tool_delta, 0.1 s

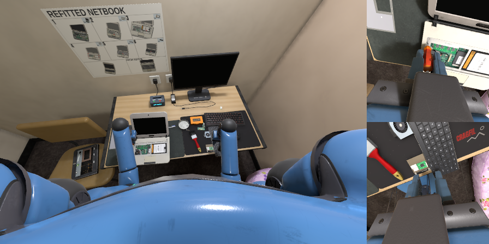R 216 755 279, 0 100 0, 99 0 -10, 30. L -333 756 287, -11 99 0, 99 11 6, 20. Base. Head -5 60. Camera 1614, 0 87 50, 100 0 0

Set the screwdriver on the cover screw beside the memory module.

R500500500 L498501500500500500480 B500500500
